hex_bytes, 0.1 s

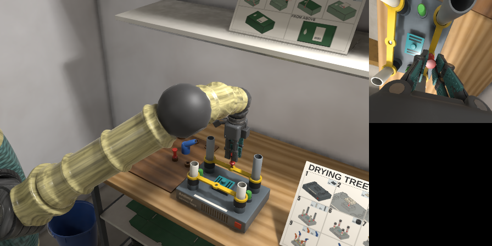R 182 798 1037, 0 100 1, 56 -1 83, 20. Camera 988, 0 54 84, 100 0 0

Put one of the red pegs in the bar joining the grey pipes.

80280A820800800800E6E
